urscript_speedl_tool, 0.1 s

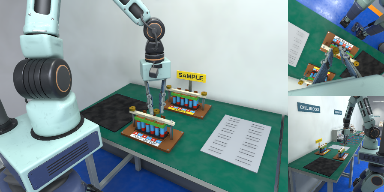R 23 362 643, -1 100 0, -98 -1 -17, 24. Base. Camera 1300, -3 44 90, 100 6 0

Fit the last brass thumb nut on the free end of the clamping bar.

speedl(in_tool([0.065, -0.127, 0.046, 0.00, 0.00, -1.51]), a=5)
rq_move(228)
set_base([0.000, 0.000, 0.00])
